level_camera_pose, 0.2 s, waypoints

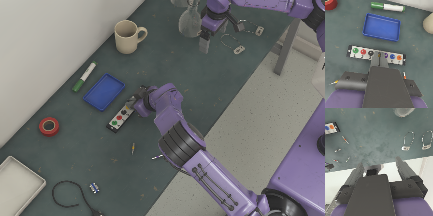R 198 1351 1080, 0 100 0, 57 0 82, 94. L -57 1502 923, -53 77 37, 57 0 82, 6. Camera 1546, 2 86 52, 100 -3 0
R549838520500600500557500582094 L486876481447577537557500582006

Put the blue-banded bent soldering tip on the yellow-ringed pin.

L486877481447577537557500582000
